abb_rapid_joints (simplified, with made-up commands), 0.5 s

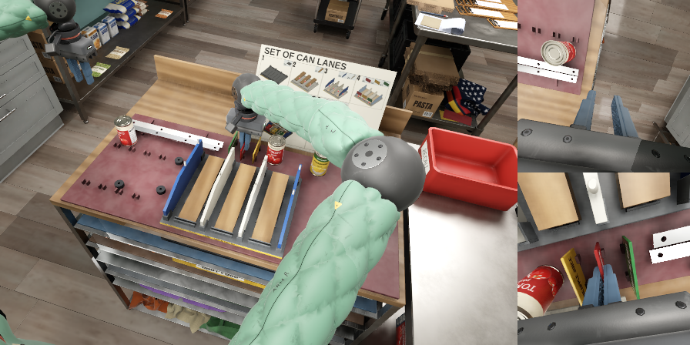R joints 118 11 -123 83 -58 69 45, 843 70 40, 0 0 -100, -22 98 0, 3. L joints 139 70 -125 103 -73 98 42, 687 533 195, 0 0 -100, -23 97 0, 26. Torso joints 528. Camera 190 -282 756, 60 27 -75, 48 -87 7
T_ROB_R: MoveAbsJ [118.0,11.5,-123.0,83.3,-57.7,69.3,45.1], v10, fine, tool0;
T_ROB_R: g_MoveTo 3.3;
T_ROB_L: MoveAbsJ [139.1,69.6,-124.7,102.7,-72.5,97.9,42.4], v10, fine, tool0;
T_ROB_L: g_MoveTo 25.7;
Set_torso [527.6];

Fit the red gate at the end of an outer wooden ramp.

T_ROB_R: MoveAbsJ [120.0,12.5,-121.2,84.0,-56.8,71.4,43.5], v20, fine, tool0;
T_ROB_R: g_MoveTo 0.0;
T_ROB_L: MoveAbsJ [139.2,69.6,-124.7,102.8,-72.6,98.0,42.5], v10, fine, tool0;
